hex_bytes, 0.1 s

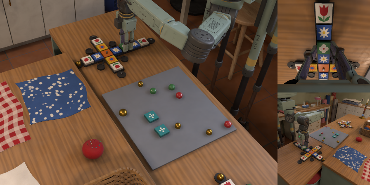R -8 1017 1254, 0 100 0, 51 0 -86, 39. Camera 1054, 4 73 69, 100 -5 0

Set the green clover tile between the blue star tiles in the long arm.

8047FA822800800800C06
